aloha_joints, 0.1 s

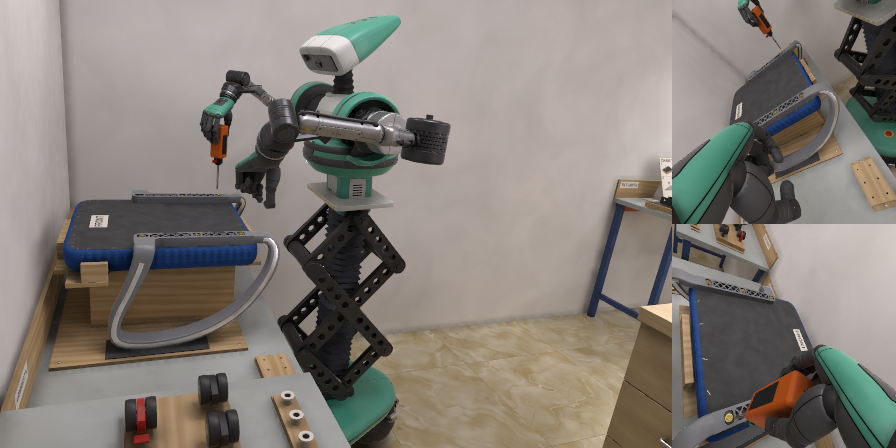R joints -17 78 42 138 97 -75 -4, 349 -250 462, 3 -4 -100, 70 71 0, 36, tips 15 17 125, 22 68 126, 4 69 125, -12 59 121, -27 63 110. L joints 58 96 -49 93 131 -89 -81, 366 446 436, 1 0 -100, -16 99 -1, 13, tips 17 -27 106, 17 -66 107, 6 -43 74, -10 -41 65, -21 -39 59. Torso joints 294. Base. Camera 622 1466 739, -37 -88 -30, -93 36 10
[1.014, 1.675, -0.853, 1.622, 2.281, -1.554, -1.418, 0.13, 0.017, -0.027, 0.106, 0.017, -0.066, 0.107, 0.006, -0.043, 0.074, -0.010, -0.041, 0.065, -0.021, -0.039, 0.059, -0.304, 1.357, 0.737, 2.401, 1.690, -1.308, -0.070, 0.37, 0.015, 0.017, 0.125, 0.022, 0.068, 0.126, 0.004, 0.069, 0.125, -0.012, 0.059, 0.121, -0.027, 0.063, 0.110, 0.294, 0.000, 0.000, 0.000]

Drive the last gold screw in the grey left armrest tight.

[1.014, 1.677, -0.853, 1.622, 2.282, -1.554, -1.418, 0.13, 0.017, -0.027, 0.106, 0.017, -0.066, 0.107, 0.006, -0.043, 0.074, -0.010, -0.041, 0.065, -0.021, -0.039, 0.059, -0.306, 1.353, 0.734, 2.398, 1.695, -1.308, -0.073, 0.21, 0.016, 0.051, 0.115, 0.020, 0.046, 0.119, 0.004, 0.058, 0.122, -0.012, 0.056, 0.120, -0.027, 0.064, 0.110, 0.294, 0.000, 0.000, 0.000]
